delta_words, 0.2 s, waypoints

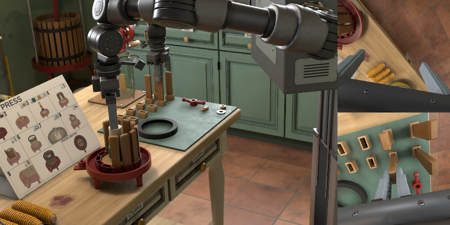R -85 782 2237, 0 100 0, 53 0 85, 11. L -184 585 1389, 0 100 0, 12 0 -99, 110. Base. Camera 916, -2 39 92, 100 6 0

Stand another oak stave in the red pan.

R left 2 up 32 near 8 ccw 2 close 11 L right 0 B500500500
